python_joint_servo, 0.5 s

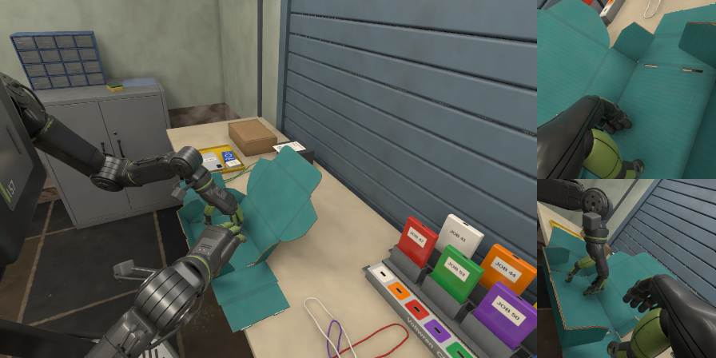R joints -4 29 -1 126 64 -57 -31, 412 -144 121, 34 37 -86, 57 65 50, 60, tips 15 9 124, 21 84 126, 4 84 126, -12 83 122, -28 85 110. L joints 28 14 -40 101 24 -83 12, 460 39 21, -10 7 -99, -84 53 12, 49, tips 15 -13 124, 21 -74 125, 4 -81 125, -12 -81 122, -28 -83 110. Torso joints 457. Base. Camera 319 -568 592, 36 76 -55, 91 -42 2
right.servo_j([-0.064, 0.504, -0.014, 2.204, 1.124, -1.000, -0.539])
right.gripper.move(0.060)
right.move_thumb(0.015, 0.009, 0.124)
right.move_index(0.021, 0.084, 0.126)
right.move_middle(0.004, 0.084, 0.126)
right.move_ring(-0.012, 0.083, 0.122)
right.move_little(-0.028, 0.085, 0.110)
left.servo_j([0.488, 0.247, -0.692, 1.771, 0.414, -1.457, 0.208])
left.gripper.move(0.049)
left.move_thumb(0.015, -0.013, 0.124)
left.move_index(0.021, -0.074, 0.125)
left.move_middle(0.004, -0.081, 0.125)
left.move_ring(-0.012, -0.081, 0.122)
left.move_little(-0.028, -0.083, 0.110)
torso.move(0.457)
base.move(0.000, 0.000, 0.000)

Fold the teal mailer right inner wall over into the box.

right.servo_j([-0.328, 0.449, 0.156, 2.178, 1.505, -0.743, -0.965])
right.gripper.move(0.062)
right.move_thumb(0.015, 0.008, 0.124)
right.move_index(0.021, 0.085, 0.126)
right.move_middle(0.004, 0.085, 0.126)
right.move_ring(-0.012, 0.086, 0.122)
right.move_little(-0.028, 0.088, 0.109)
left.servo_j([0.485, 0.243, -0.701, 1.732, 0.419, -1.462, 0.202])
left.gripper.move(0.062)
left.move_index(0.020, -0.094, 0.125)
left.move_middle(0.005, -0.086, 0.127)
left.move_little(-0.028, -0.084, 0.109)
